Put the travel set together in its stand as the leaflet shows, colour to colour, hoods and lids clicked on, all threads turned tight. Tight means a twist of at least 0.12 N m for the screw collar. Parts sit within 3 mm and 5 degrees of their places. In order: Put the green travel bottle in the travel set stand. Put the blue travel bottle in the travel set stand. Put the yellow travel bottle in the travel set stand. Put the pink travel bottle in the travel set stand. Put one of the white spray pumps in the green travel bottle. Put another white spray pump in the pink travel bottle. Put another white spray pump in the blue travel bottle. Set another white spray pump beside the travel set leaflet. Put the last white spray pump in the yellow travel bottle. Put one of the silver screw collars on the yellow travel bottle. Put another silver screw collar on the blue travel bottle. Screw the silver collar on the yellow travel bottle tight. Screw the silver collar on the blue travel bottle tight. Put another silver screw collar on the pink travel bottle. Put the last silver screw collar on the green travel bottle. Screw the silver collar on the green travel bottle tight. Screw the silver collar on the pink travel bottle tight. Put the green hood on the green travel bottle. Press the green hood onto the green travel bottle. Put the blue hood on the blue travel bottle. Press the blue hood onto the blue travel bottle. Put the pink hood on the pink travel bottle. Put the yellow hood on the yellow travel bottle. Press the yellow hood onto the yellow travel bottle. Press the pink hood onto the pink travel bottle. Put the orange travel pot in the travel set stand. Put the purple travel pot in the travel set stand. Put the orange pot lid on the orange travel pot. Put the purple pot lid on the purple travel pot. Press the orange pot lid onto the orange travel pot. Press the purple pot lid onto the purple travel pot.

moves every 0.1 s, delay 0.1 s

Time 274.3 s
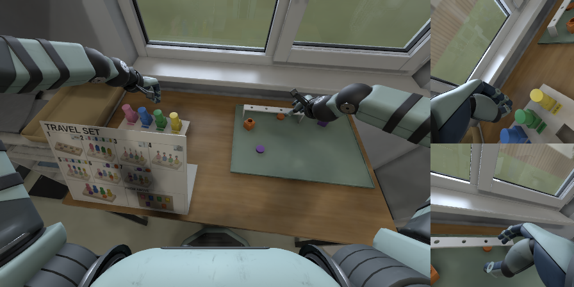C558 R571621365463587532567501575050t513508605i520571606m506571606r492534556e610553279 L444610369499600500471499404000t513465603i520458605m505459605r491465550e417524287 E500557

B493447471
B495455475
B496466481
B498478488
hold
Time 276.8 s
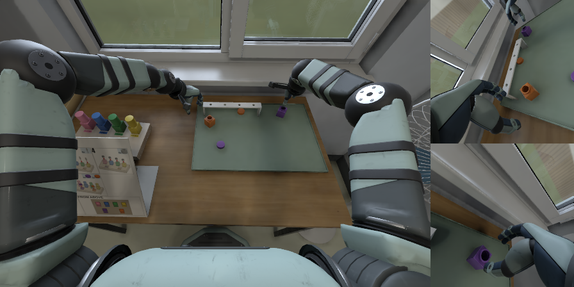C558 R576635391500600500547500588050t513508605i520571606m506571606r492534556e574557305 L481626374500600500438500422050t512493605i520430605m506430605r491466555e436537301 E500557

L531522503500509500500
L514522501
R499498498 L502517500501501499500
L498509499
hold
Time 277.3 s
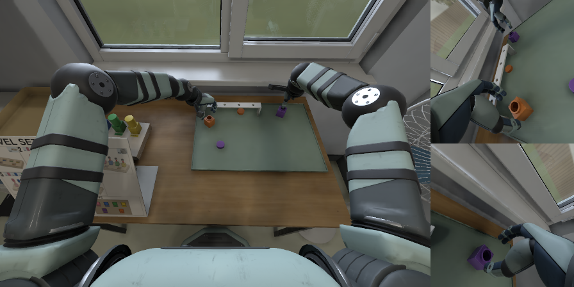C558 R576637391500600500548500588050t513508605i520571606m506571606r492534556e574558306 L491637376500600500430500429051t512493605i520429605m506430605r491466555e444549307 E500557

hold
hold
hold
hold
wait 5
R500511497499499500500 L501508500
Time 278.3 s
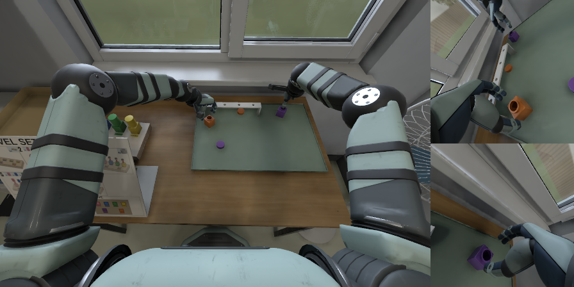C558 R576637392500600500548500588050t513508605i520571606m506571606r492534556e574558306 L491637376500600500430500429051t512493605i520429605m506430605r491466555e444549307 E500557

R501523496499498499500t500502500i500499500m500498500 L502518502t500499500i500502500m500502500
R501528496t500505500i500496500m500495500 L502523501t500496500i500505500m500505500
R500523498m500495500 L500519500
R499513498t500505500i500496500m500494500 L499511499t500496500i500505500m500505500
Rt500504500i500495500m500494500 Lt500496500i500505500m500505500
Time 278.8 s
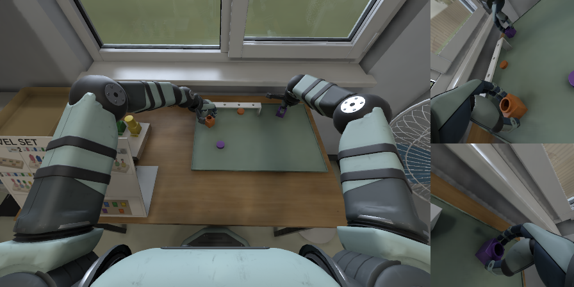C558 R577648390500600499546501589041t513512605i520567606m506565606r492534556e573565307 L492646376500600500430500429042t513489605i520434605m505434605r491466555e446556308 E500557

Rt500504500i500495500m500494500 Lt500496500i500505500m500505500
R500498498t500504500i500494500m500494500 Lt500496500i500505500m500505500
Rt500499500i500494500m500499500 Lt500496500i500505500m500505500
Ri500494500 Lt500500499i500506500m500505500
R500497498t500505499i500497499m499496498 L499497499t500494499i500502499m500502499
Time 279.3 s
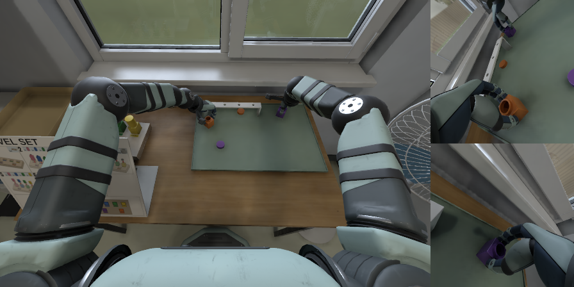C558 R577648391500600499546500589034t513513605i520560606m506560606r492534556e573565307 L492646377500600500430500429034t513486605i520440606m506440606r491466555e446556308 E500557

R499486498t501516497i499495498m499492497r500500498 L499487498t501485497i499505498m500505498r500500498
R498474497500499500500t502524495i499492498m499489497 L498475497500499500500t502476495i499508498m499507497
R492466491500493500500t502524494i499491498m500490497r500500497 L492469491500494500500i499509498m499509497r500500497
R486464483500486500500i499490497m500489496 L483469484500487500500t502478494i499511497m499511496
R477463474500477500500i498489497m500488496r500500498 L472470475500478500500i499512497r500500498e477462484
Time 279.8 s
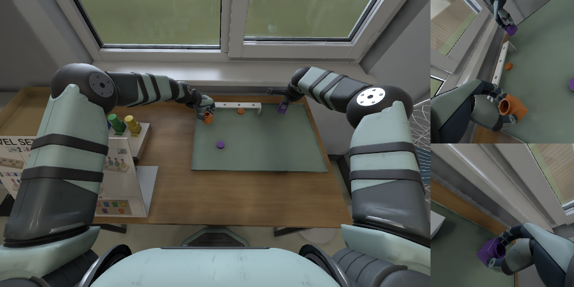C558 R575638389501600499540500592031t513516604i520560605m505559605r492534553e575558305 L490636374500600500434500425031t513484604i520440605m505440605r491466553e444548306 E500557

R469463467500470500500r500500498 L463471468500471500500r500500498
R466462464500466500500r500500498 L459472463500468500500r500500498
R465462464499465500500 L458473463500467500500
R465462464499465500500r500500498 L459473463500467501500r500499498
R465462464499465501500e516482476 L459474464500466501500
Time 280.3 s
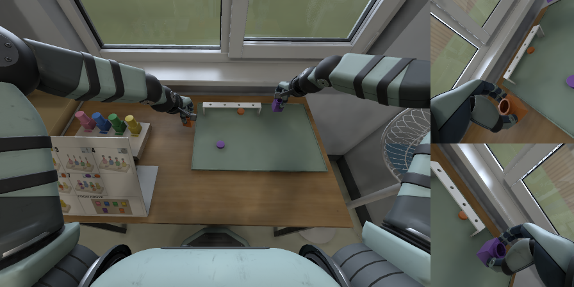C558 R558616371501600500480500598031t513516604i519559605m505559605r492534550e591536289 L469621356501600501487501401031t513484604i520441605m505441605r491466550e431524292 E500557

R466462464500465501500e513485479 L458476466500466501500
R466462465500466500500t501522494r500501498e508485482 L457479468500466500500r500499498
R466462465500467500500 L455486474499466500500
R467464467499468500500 L453495480499466500500
R473470472499472500500 L451505487499466501500
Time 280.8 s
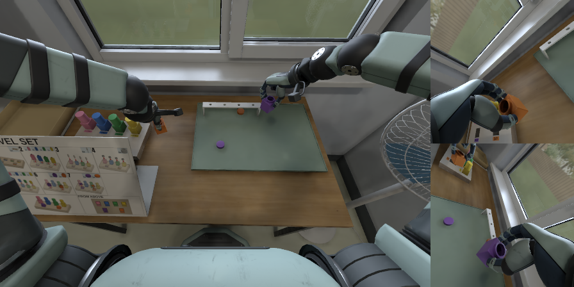C557 R542599355500600500431500573031t513516604i519559605m505559605r492535548e596529281 L449612343501600501541500409031t513484604i520441605m505441605r491465547e430514283 E500557

R479478479499479500500r499501499 L450512493500466501500
R488488488500488500500 L449520500500467500500
R496495495500496500500 L449525505500467500500
L448528506499467500500
L449528506500467500500
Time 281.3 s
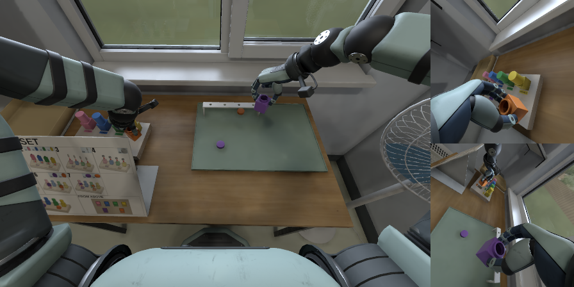C558 R535591347501600500415501552031t513516604i519559605m505559605r491536547e595525277 L420623342500600500588500453031t513484604i520441605m505441605r491465547e428523290 E500557

L452528505500469501500
R500499499 L460527504500474501500
L476526502500485500500
L490523500501494500500
L498514499
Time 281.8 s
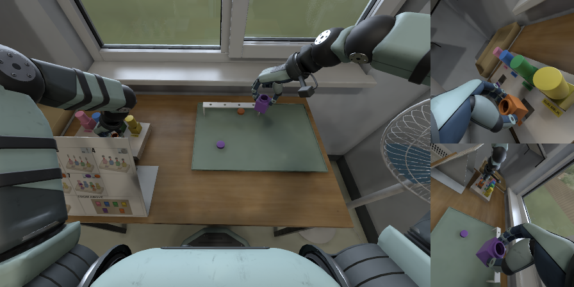C558 R535591347501600500415501553031t513516604i519559605m505559605r491536547e595525277 L403637344500600500599500489031t513484604i520441605m505441605r491465547e426537299 E500557

hold
hold
L501499499
Rt500522494i500490498
hold
hold
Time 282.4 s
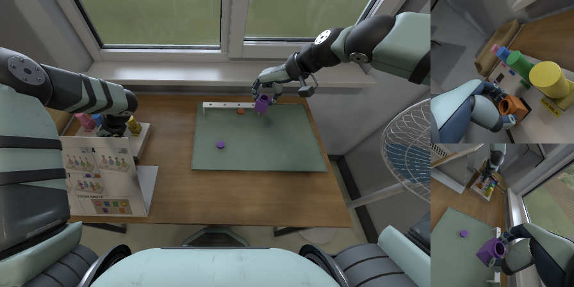C558 R535591347501600500415501553031t513516604i519559605m506559605r491536547e595525277 L403638344500600500599500489031t513484604i520441605m505441605r491465547e426538300 E500557

hold
hold
hold
hold
L499502502499501500500
L499504504t501479495i498512497m500511496r500499500
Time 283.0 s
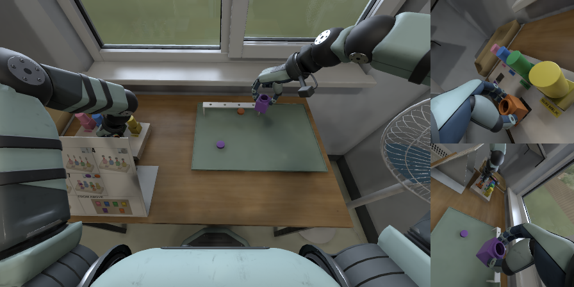C558 R535591347501600500415501553031t512516604i520559605m506559606r491536547e595525277 L403638344500600500599500489031t513484604i520441605m505441605r491465547e426538300 E500557

L499506503499501500500
L500506500
Rt502521494 L500504499
L500501499
hold
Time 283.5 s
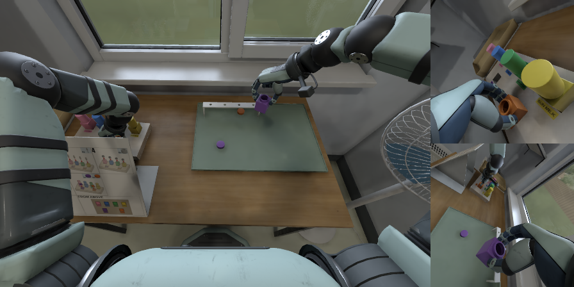C558 R535591347501600500415501553031t512516604i520559605m506559606r491536547e595525277 L403641345500600499599500488031t512484604i520441605m505441605r491464547e426541301 E500557

hold
L500504499
L500509499t501483496i499508498m500508497
Rt503522495 L500511499t500494499i500503499m500503499
L500510499t500501500i500499500m500499500
hold
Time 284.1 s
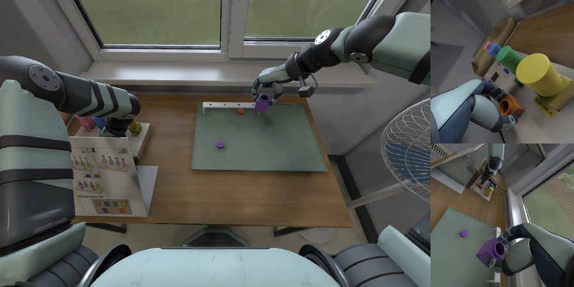C558 R535591347501600500415501553031t512516604i520559605m506559605r491536547e595525277 L403645346500600499599500488032t512485604i520440605m506440605r491464547e427544302 E500557

Lt500501500i500499500m500499500
Li500499500m500499500
L500497499t500503500i500497500m500497500
L500486499t500506500i500493500m500493500r500501502
L499472500t500504500r500501504
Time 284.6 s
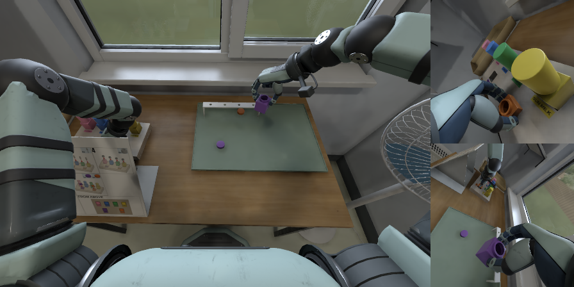C558 R535591347501600500415501553031t513516605i520559605m506559605r491536547e595525277 L403645346500600499599500488038t512488604i520437605m505437605r491464547e427542302 E500557

L497459505r500501504e497478488
L495450510i500498500m500498500r500501505
L493446514t501499500r500501504
L492447515r500501503
L493457512r500501502
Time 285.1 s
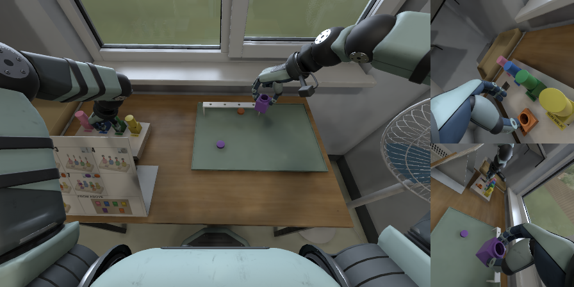C558 R535590347501600500415501553031t513516605i520559605m506559605r491536547e595525277 L401624350500600499599500487047t512491604i520432605m506432605r491466553e426532296 E500557

L495468509
L498483505r500500501
L499494501
hold
hold
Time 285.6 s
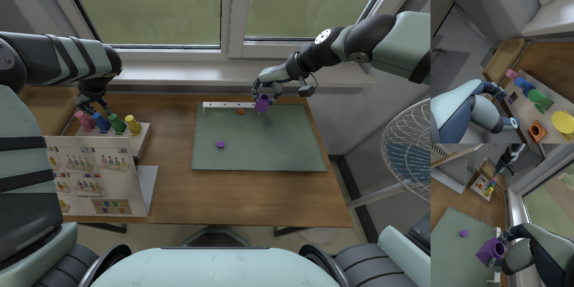C558 R535590347501600500415501553031t513516605i520559605m506559605r491536547e595525277 L399610354500600499599500487046t513490604i520432605m506431605r491466556e429527294 E500557

hold
B501505504
B503513510
B506524518
B509534526
L495502500 B510543533
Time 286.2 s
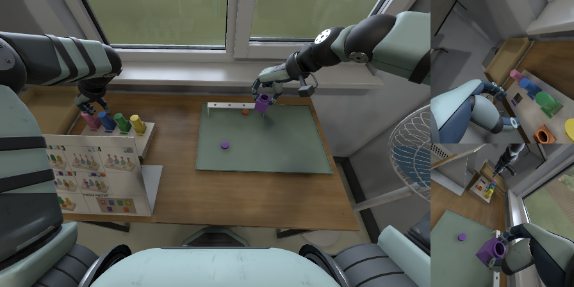C557 R534591348500600500415500553031t513516605i520559605m506559605r491536547e593525278 L398610354499600499599501487046t513490604i520432605m506431605r491466556e427527294 E500557

B512550539
B513557544
B514562548
B514566551
B514569553
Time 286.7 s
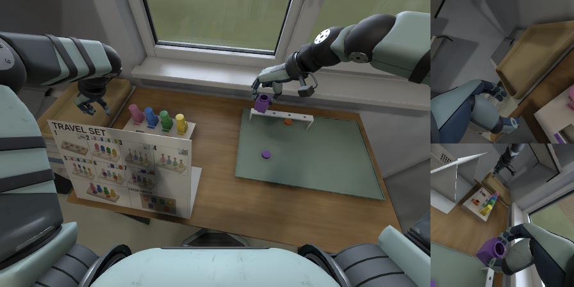C558 R535591347500600500415501553031t513516605i520559605m506559605r491536547e594525277 L398610354500600499599500487046t513490604i520432605m506431605r491466556e428527294 E500557

B515570554
B515569553
B514566551
B513563549
B513558545
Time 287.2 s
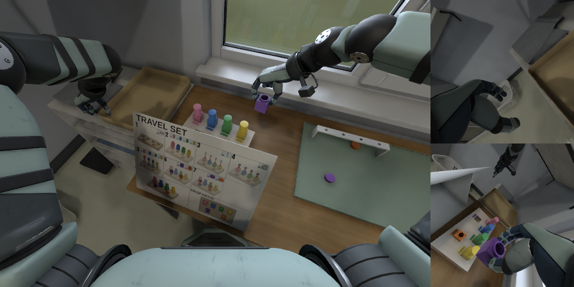C558 R535591347501600500415501553031t513516605i520559605m506559605r491536547e595525276 L399611354500600499599500487046t513490604i520432605m506431605r491466556e429527293 E500557

B512552540
B510545534
B508536528
B507526521
B505516513
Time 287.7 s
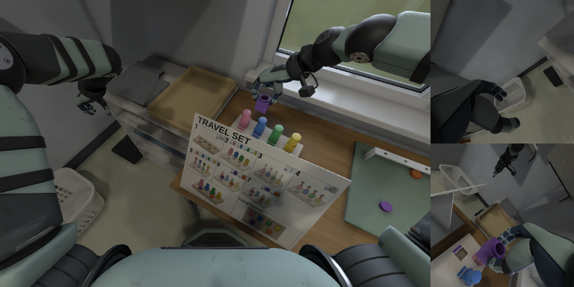C558 R536590347501600500415501553031t513516605i520559605m506559605r491536547e596525276 L399611354500600499599500487046t513490604i520432605m506431605r491466556e430527293 E500557

B502507506
hold
hold
hold
hold
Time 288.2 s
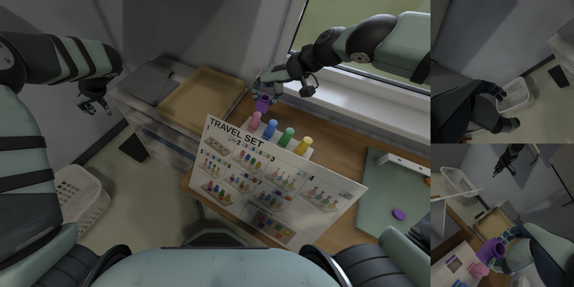C558 R535590347500600500415501553031t513516605i520559605m506559605r491536547e594525277 L399610354500600499599500487046t513490604i520432605m506431605r491466556e428527294 E500557

hold
R500512499500487500500
R501525499500474500500
R502533500500467500500
R501533500500466500500
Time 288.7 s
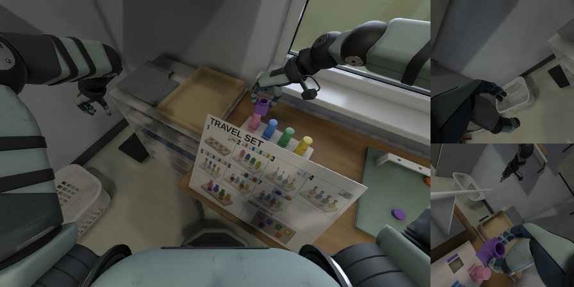C557 R535595347501600500407501537031t513516605i520559605m506559605r491536547e594527281 L399610354500600499599500487046t513490604i520432605m506431605r491466556e429527294 E500557

R500533500499465500500
R500533499499465500500
R501533499500465500500
R501533499500465500500
R501533500500465500500
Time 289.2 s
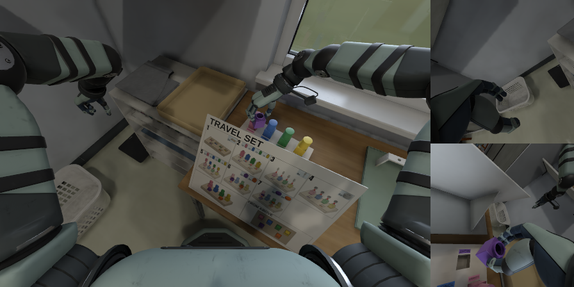C558 R536613347500600498403500475031t513516605i520559605m506559605r491536547e583536294 L399610354500600499599500487046t513490604i520432605m506431605r491466556e429527294 E500557

R500533500500465500500
R500534500499466500500
R500533499499469500500
R501531499500480500500t503522494m499487495
R501526499
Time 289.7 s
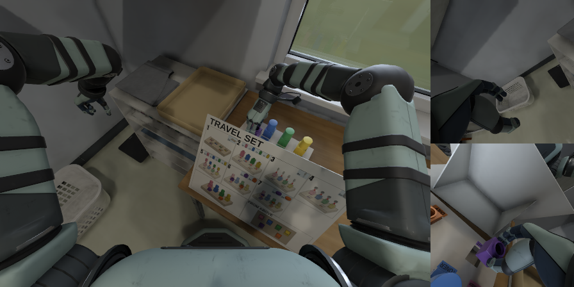C558 R536631348501600497435498424031t513516605i520559605m506559605r491536547e565550306 L399610354500600499599500487046t513490604i520432605m506431605r491466556e429527293 E500557

R501516498
hold
hold
hold
hold
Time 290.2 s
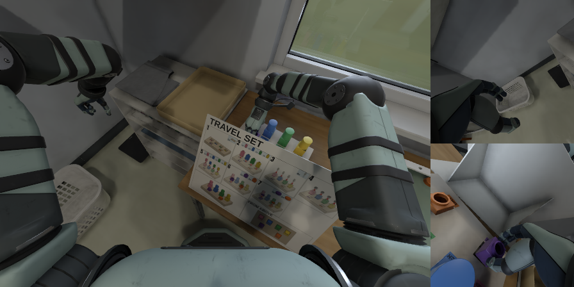C558 R536639348501600497441498420031t514516605i520559605m505559605r491536547e563555308 L399610354500600499599500487046t513490604i520432605m506431605r491466556e429527293 E500557

hold
R501499499t500522494m499488495
R502499499
hold
R501499499
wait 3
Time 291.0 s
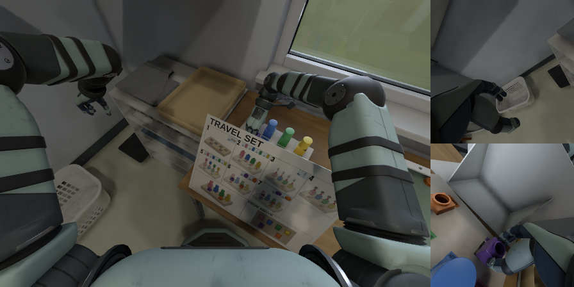C558 R536638348501600497440498420031t514516605i520559605m505558605r491536547e563555308 L399610354500600499599500487046t513490604i520432605m506431605r491466556e429527293 E500557

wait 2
R499503497499498500500
R497507495498496499500
R498509495
R499508497
R501505498500499500500t499522494
hold
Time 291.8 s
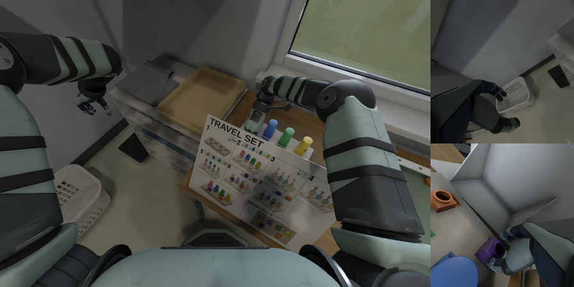C558 R536642347502600495443497418031t514516605i520559605m505558605r491536547e561558308 L399610354500600499599500487046t513490604i520432605m506431605r491466556e429527293 E500557

R500499499
hold
R500500499 L502499498
R500504499 L509499493
R500508498t501517496i499493498m500491497 L519499486
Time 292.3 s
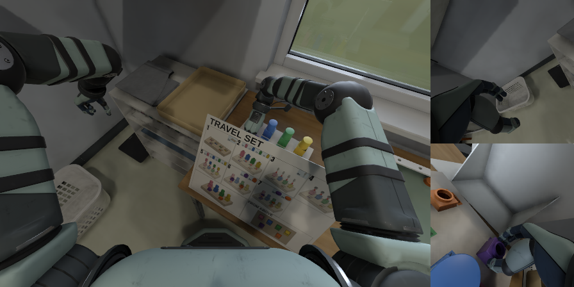C558 R536643347502600495444497417031t512516604i520559605m505559605r491536547e561559309 L399610354500600499599500487046t513490604i520432605m506431605r491466556e429527293 E500557

R501510498t500506499i500498499m500497499 L530499479
R501510499t499500500i500501500m500501500 L537500474
R500506499t500499500 L538500473
Ri500501500m500501500 L535500475
Rt500499500i500501500 L529500480
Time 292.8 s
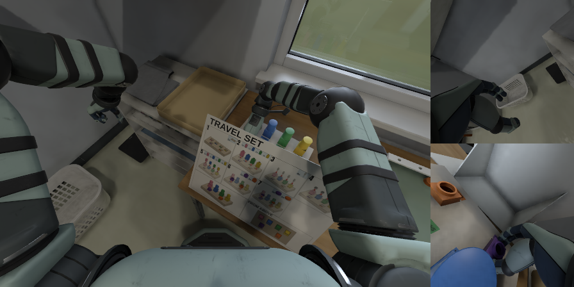C558 R536647347502600495444497417034t512514605i520561605m505560605r491536547e560562309 L414610344500600499599500487046t513490604i520432605m506431605r491466556e432521290 E500557

R500497498t500498500i500503500m500503500 L521499485500500500500
R500486498t500494500i500507500m500507500r500499502 L511500491
R500472499t500499500i500503500m500503500r500499504
R500457499t500498500i500504500m500504500r501498505 L500499498
R500448498t500498500i500504500m500504500r501498505
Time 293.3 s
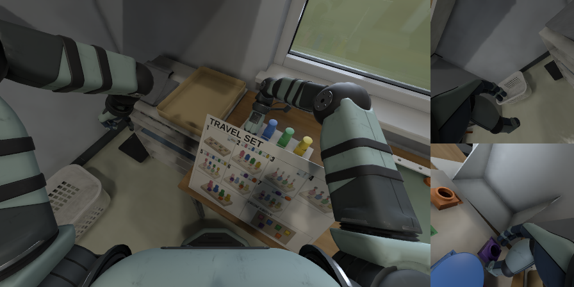C558 R536640347502600496444497417043t512510605i520566605m505565605r491535550e561554308 L423611337500600499599500487046t513490604i520432605m506431605r491466556e435519288 E500557

R500443497t500499500r500499504
R500444497t500499500r500500503
R500454498r500500502
R500466498
R500482499
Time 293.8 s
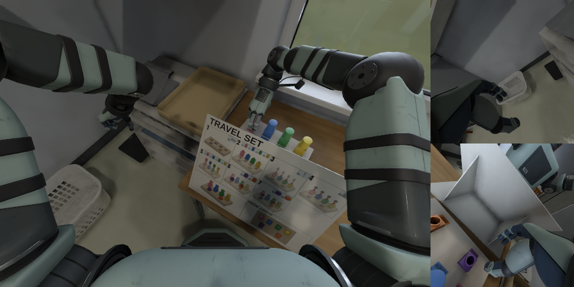C558 R536613347502600496444497417048t512509605i520570605m505569605r492534555e564540303 L423610337500600499599500487046t513490604i520432605m506431605r491466556e435519288 E500557

hold
hold
R500499498
R500499498
hold
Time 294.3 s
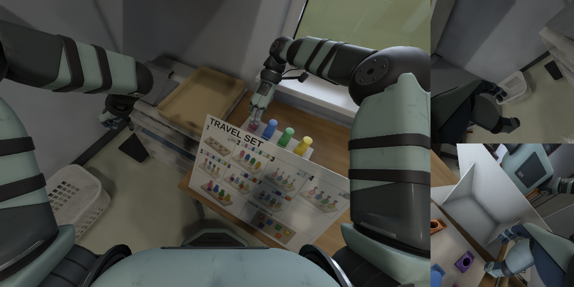C558 R536610347502600495444497417048t512509605i520570605m505569605r492534555e564539302 L423611337500600499599500487046t513490604i520432605m506431605r491466556e435519288 E500557

hold
L501500499
R500500499
L501499499
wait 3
Ri499501500
Rt500496501i498506501m500490496
Rt500489500i496513500m499475483
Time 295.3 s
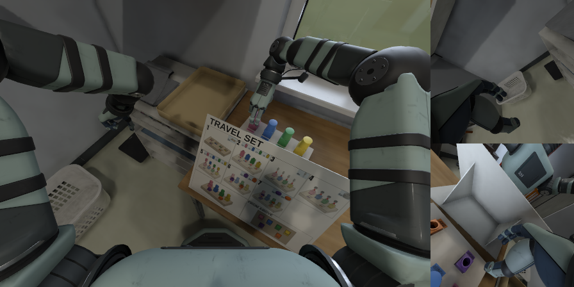C558 R536611347502600495444497417049t512509605i520570605m505569605r492534555e564540303 L423610337500600499599500487046t513490604i520432605m506431605r491466556e435518288 E500557

Rt500484499i495516499m500470468
Rt500485498i494513498m501478466
Ri496507498m501491477
hold
Rm500499495
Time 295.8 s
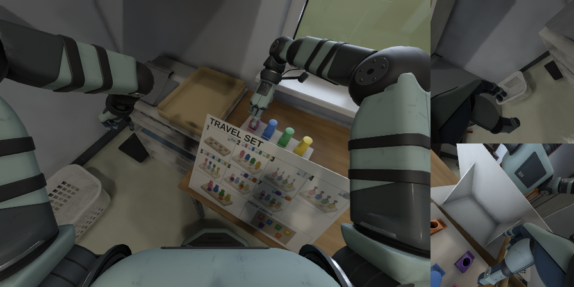C558 R536611347502600495444497417059t512491604i513588604m505537568r492534555e564540303 L423611337500600499599500487046t513490604i520432605m506431605r491466556e435518288 E500557

Rm500500496
B500499497
B499496486
B498492472
B497489457
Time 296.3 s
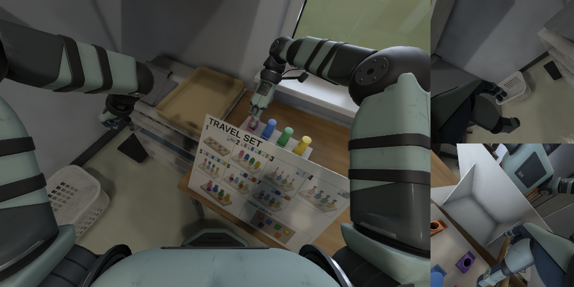C558 R536610347502600495444497417061t512490603i513589604m505536562r492534555e565539303 L424611337500600499599500487046t513490604i520432605m506431605r491466556e436518288 E500557

B497485445
B496483434
R501500498 B495481428
B494481425
B495480425
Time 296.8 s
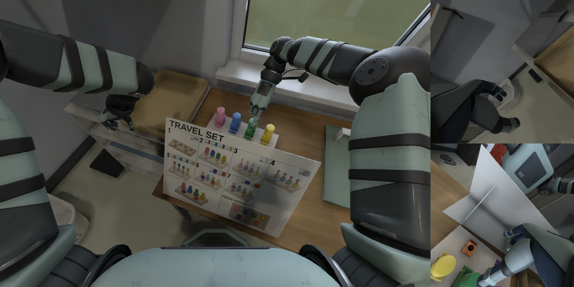C558 R536611346502600495444497417061t512490603i513589604m505536562r492534555e567539300 L423611337500600499599500487046t513490604i520432605m506431605r491466556e438518289 E500557

L500499498 B495481428
B496483435
B496486445
B497489457
R498499498500500500500 B498492471
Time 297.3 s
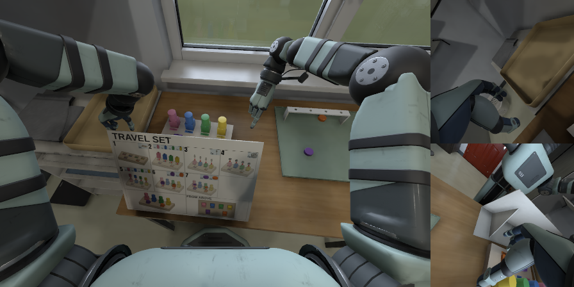C558 R535611347501600495444497417061t512490603i513589604m505536562r492534555e563539302 L423610337500600499599500487046t513490604i520432605m506431605r491466556e434518288 E500557

B500496486
R498499499
hold
hold
hold
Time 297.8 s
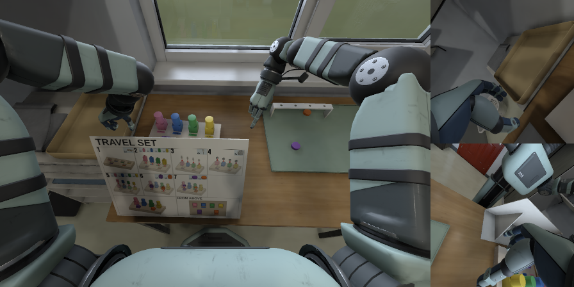C558 R536611347501600495444497417061t512490603i513589604m505536562r492534555e564540302 L423611338500600499599500487046t513490604i520432605m506431605r491466556e435519288 E500557

hold
hold
hold
hold
hold
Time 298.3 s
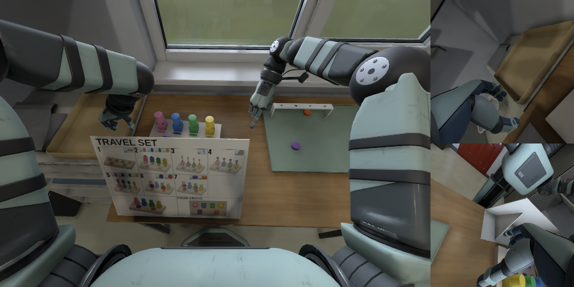C558 R536611347501600495444497417061t512490603i513589604m505536562r492534555e564540303 L423611337500600499599500487046t513490604i520432605m506431605r491466556e435519288 E500557

hold
R508502502497512500500t500507501i500497501
R516505506494525501500t500510501i500494501
R522508509492532501500t500513501i500491501
R523508509491533501500t500512500i500491500
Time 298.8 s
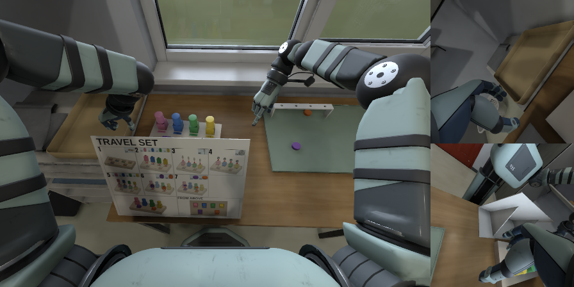C558 R540612348499599490427492432050t512497604i513583606m505536562r492534555e569542303 L424611338500600499599500487046t513490604i520432605m506431605r491466556e436519288 E500557

R523508508491533501500t500506500i500493499
R522507508492533501500t500505500
R521507508492532500500t500504500i500495499
R521507508491532500500i500497500
R522507509491533501500
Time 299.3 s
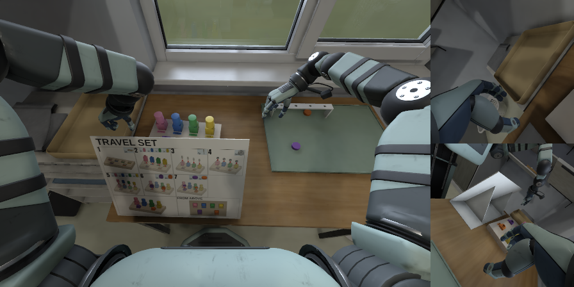C558 R551616353489597477402486487034t512508604i513572605m505536562r492534555e584550300 L423610337500600499599500487046t513490604i520432605m506431605r491466556e435519288 E500557

R522507508492533501500t501510500i501491500m500500498r500500499
R522507508492533500500t500501500i500498500m500501500r500500501
R522507508492533500500t500499500m500500501
R521507508492533501500i500504500m500500501r500500501
R521507507492533501500i500502500
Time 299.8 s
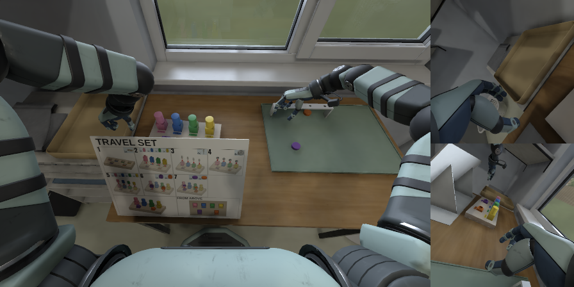C558 R562620358473593474412488547029t513511604i513568605m505537562r492534556e598555293 L423610338500600499599500487046t513490604i520432605m506431605r491466556e435519288 E500557

R521507507491533500500
R521507507492532501500t500499500e517512485
R521507507494532502500
R522508506497533504500
R521507506500533506500
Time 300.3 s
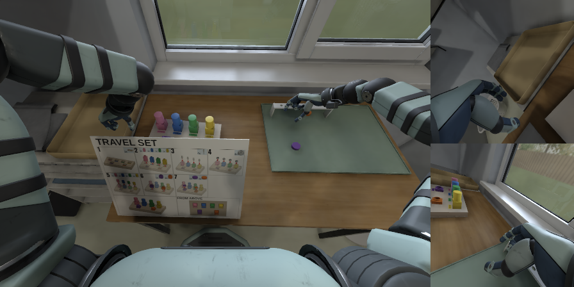C558 R573624363457588482454496589031t512509605i513569605m505537562r492534556e609560283 L423611338500600499599500487046t513490604i520432605m506431605r491466556e435519288 E500557

R521507505503533507500
R521507506504533507500
R521507505505533507500
R520507506505533507500
R520508505505533508500
